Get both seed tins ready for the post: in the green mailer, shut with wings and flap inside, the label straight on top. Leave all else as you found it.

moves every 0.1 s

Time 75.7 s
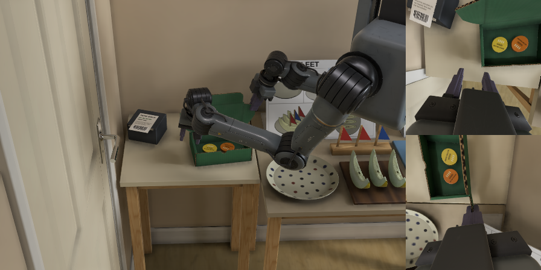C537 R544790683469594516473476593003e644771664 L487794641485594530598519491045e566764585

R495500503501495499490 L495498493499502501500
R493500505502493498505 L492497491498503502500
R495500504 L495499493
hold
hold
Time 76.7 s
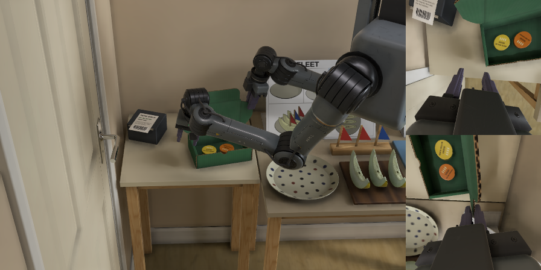C537 R542789685483598514471482594010e635768666 L484794638484595528597520488045e565764585

R500500500 L500500500
hold
R500500499500499500490
hold
hold
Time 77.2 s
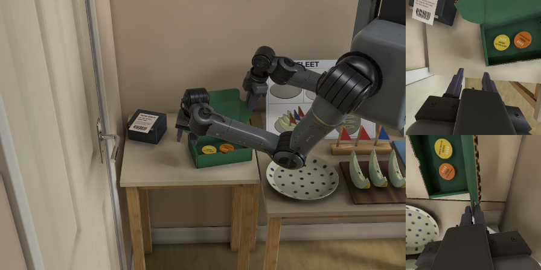C537 R542789685484598514470482594010e634768667 L485794638484595528597520488045e565764585

hold
hold
hold
R500500501 L500500499
R498500503500498500500 L497499496499501501500
R496500505501494500500 L494498493498503501500
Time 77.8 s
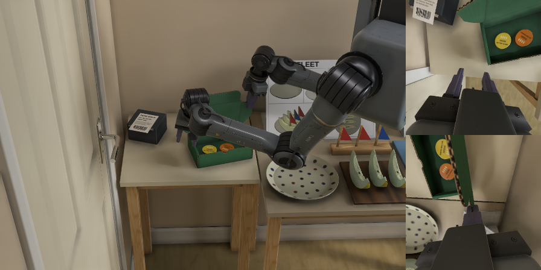C537 R541789686484598513469483593002e634768666 L484794637484595528597521487045e564764585

R492500508502490500500 L491496490497505502500
R489501510502487501500 L490495489496507503500
R488501510502486501500 L491494490495508503500
R488500509502485501500 L493495493495507503500
R487500509502485502500 L495495497495507503500
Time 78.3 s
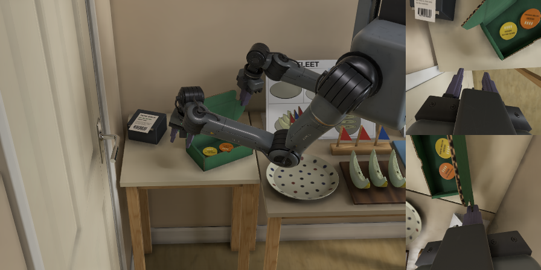C537 R535790691480597510445480581002e629767663 L479791632482596522593524472045e561762586

R486500509502486502500 L497495499495507503500
R485500508502486501500 L498495501495507503500
R485500508501486501500 L499496503495507502500
R484500507501486501500 L500496504496507502500
R484500506501485501500 L500496504496507503500
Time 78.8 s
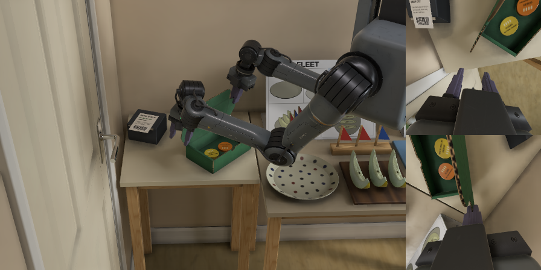C537 R527790695477597506427478565002e621763661 L478788633480597517587525459045e558761586

R484500505500485501500 L500496503496505502500
R484500504500486501500 L500497503497504501500
R486499503501489501500 L500498503498503501500
R490499502501492501500 L500499501499502501500
hold
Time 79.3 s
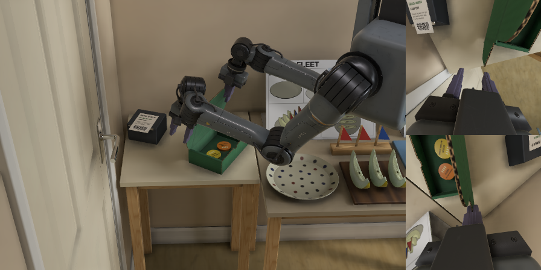C537 R520790697475597500414478545002e613759661 L478787634478597513583526451045e556760586

R499501500500499500500
hold
hold
R501500500500501501500 L505501500503501497500
R501500500500502501500 L511502500505502494480
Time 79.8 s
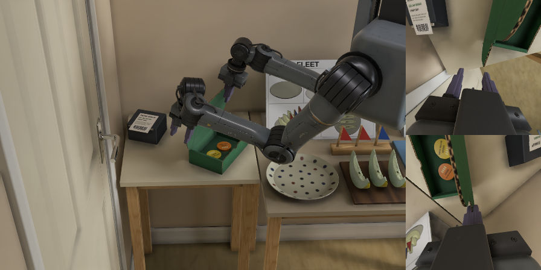C537 R520790697475597500414478546002e613759661 L480787634481597516583525451045e558760588

R502500500500502500500 L516504506505502494500e517501511
R502500501500502500500 L517505512505501495500e515503504
R501501500500502500500 L514506514e509503501
R501501500500502501500 L510505514e503502498
L505502509e501501498
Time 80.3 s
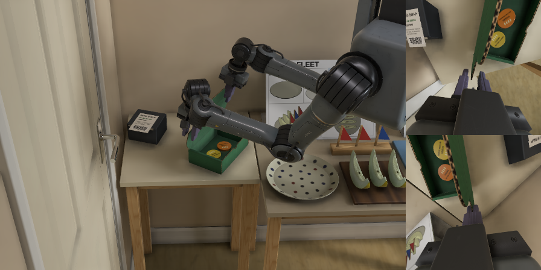C537 R520790697475597501416478549002e614759661 L487790640487597522584522451025e564761590

L501500503
R500500500500500500500
L500500500500500500475
hold
hold
hold
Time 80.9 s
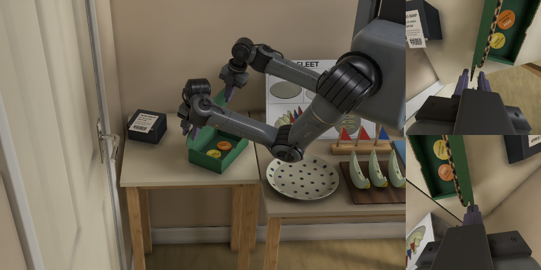C537 R520790697475597501416478549002e614759661 L487790641487597522584522451018e564761590

hold
hold
hold
hold
R501501499499505501500 L501500499501496500500
R503501498498510502500 L503501498502491499500
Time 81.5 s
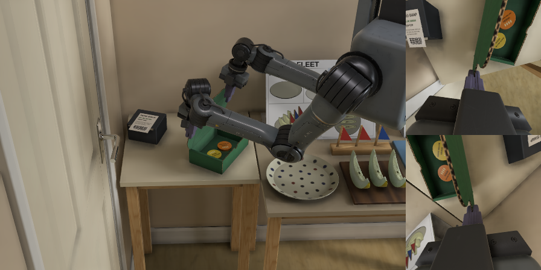C537 R520790697475597501418478552002e615759661 L487790641487597522585522453002e564761590

R504501496498513502500 L505501498504486499500
R505502496497516502500 L506502498504483499500
R505502495497517503500 L506502498504483499500
R504502495497517503500 L506502498504483498500e510510485
R504502495496517503500 L507502499504482498500e509509484
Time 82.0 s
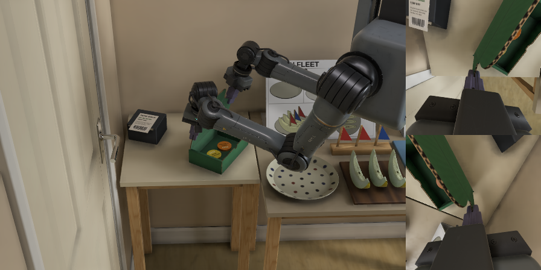C537 R523790695471595504438478575002e620763659 L490791639482596524596522482002e569766584

R504502494496517503500 L507502499504482499500
R504502494496518503500 L506501500505482499500
R503502494496518503500 L506502500504483498500
R503502494496517503500 L506501501504483498500
R502502494496517503500 L506501501504482499500
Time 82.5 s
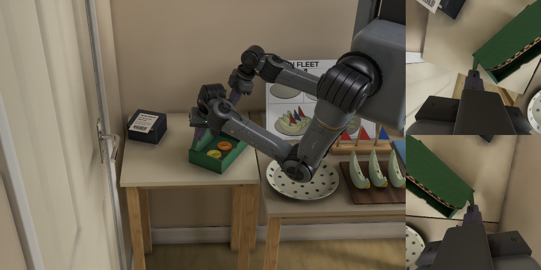C537 R525791692468594509468481593002e625765659 L494791639477594525597519517002e572769576

R502502493496517503500 L506502501504483499500
R501502493496517503500 L506502501505483498500
R501502494496517503500 L505501502504483498500
R500501494496517502500 L505500503504483498500
R499501494496517502500 L505500503504482497500
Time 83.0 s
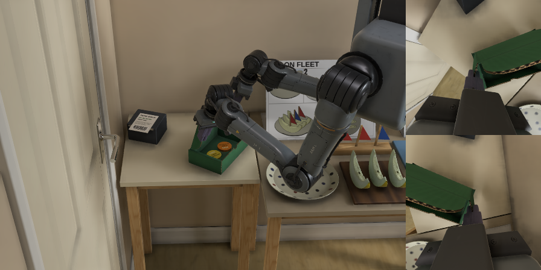C537 R526792688466593513502487599002e627766661 L497792640472593523586513549002e571771568

R499501494496517502500 L504500504504483498500
R499501494496517503500 L504501504504483498500
R499501494496517503500 L504500504505483498500
R498501494496517502500 L504500504504483498500
R498501494496517502500 L504500505504483498500
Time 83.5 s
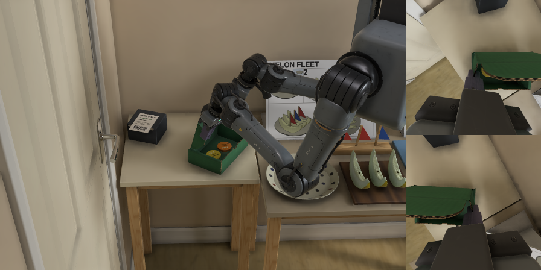C537 R525792685467593517532494595002e627766664 L500793642469593521567506574002e567771562

R497501494496517502500 L503500505504483498500
R498501494496516503500 L503500504505483499500
R501504494499512508500 L505503502507487504500
R505508493503508512500 L507506499508492510500
R509511492506504514500e529513489 L510509496509496513500
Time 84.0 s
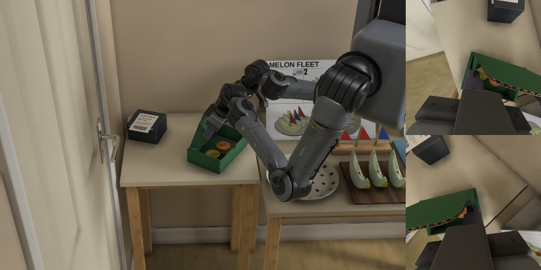C537 R524793683463590523557503582002e630767665 L502793644462590521543498590002e560770552

R510512493508501514500e533514483 L510510496509499514500
R507511495508500513500e531511484 L509510497508501513500
R505510496506500510500e526508487 L507509498507501511500
R505509497506499509500 L507508499506501510500
R504509497505499508500 L507509499505501509500e456464504
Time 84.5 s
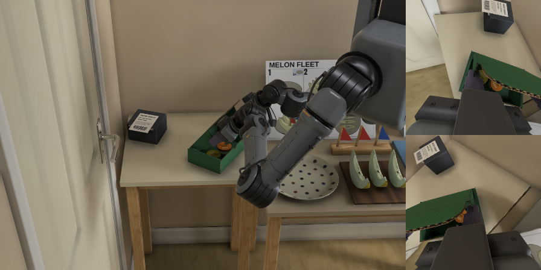C537 R529799680443574535559506581002e646772657 L506799642442575533542494590002e532752534

R504509497505499508500 L506510498505501509500e465469514
R504509497505499508500 L506510498505501509500e472475523
R504509497505499509500 L504509498505500509500e481483529
R503510497505500509500 L503509499505500510500e490492533
R503508498504500507500 L502507498503500508500e496498528
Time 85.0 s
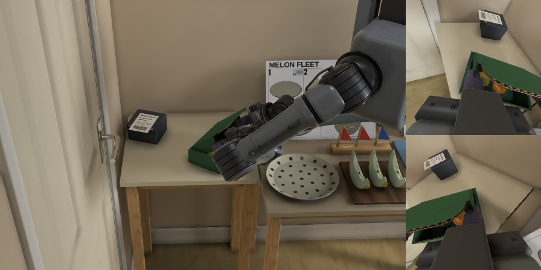C537 R531803679431559542557508582002e656774654 L508803641430559540544492589002e519741546

R502505498 L501503499501500504500e499500516
R500502499500499500500 Le500500505
hold
hold
R500501499499500500511
hold
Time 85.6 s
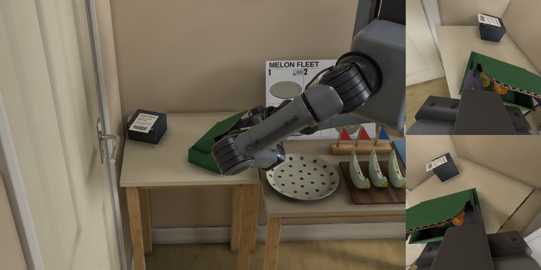C537 R531804678428554544556508582002e658774654 L509805640427555541545492589002e518740550

hold
hold
hold
R500500500
R503497498501499499500
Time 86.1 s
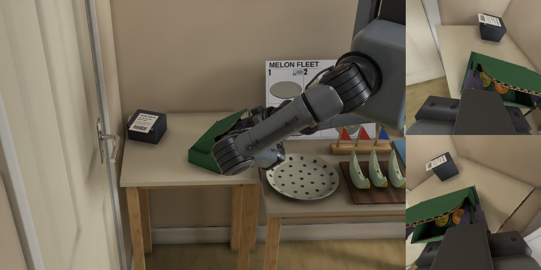C537 R531805678428554544557508582013e658774654 L509805640427555541545492589002e518740550

R511490492502498498500
R514487487504496497500
R508490488508493495500 L500501500
R502493489511491492500
R500494490512490492500
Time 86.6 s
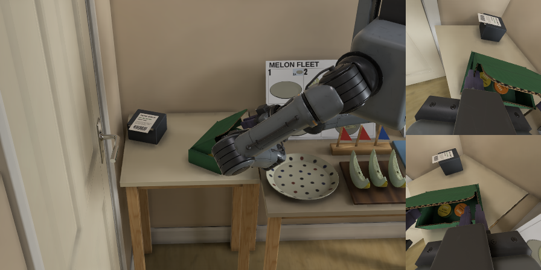C537 R536800672429556543548494588013e660774655 L509805640427555541545492589002e518740550

R500494490512489492500
R501495490512489491500
R500494490512490491500
R500494489511490492500
R500494489511490492513
